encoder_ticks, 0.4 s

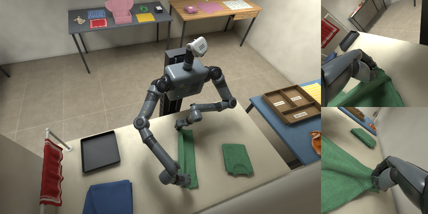R joints 48 53 -46 70 109 -60 -61, 656 -237 93, 4 13 -99, 35 93 14, 0, tips 17 46 120, 24 58 124, 6 57 124, -13 52 121. L joints 37 33 -71 131 56 -71 -18, 270 -88 84, 2 6 -100, 37 93 6, 0, tips 18 -49 119, 25 -62 125, 6 -60 124, -13 -55 121. Torso joints 688. Base. Camera 804 -507 1252, -54 23 -81, 34 94 4
2598,2652,1527,2845,3283,1367,1356,0,17,46,120,24,58,124,6,57,124,-13,52,121,2469,2418,1243,3541,2689,1235,1840,0,18,-49,119,25,-62,125,6,-60,124,-13,-55,121,688,0,0,2048

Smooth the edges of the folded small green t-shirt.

2620,2645,1544,2863,3319,1380,1375,0,22,73,104,22,36,114,6,46,119,-13,52,121,2485,2470,1295,3592,2751,1198,1841,0,22,-73,105,23,-37,114,6,-48,119,-13,-54,121,688,0,0,2048
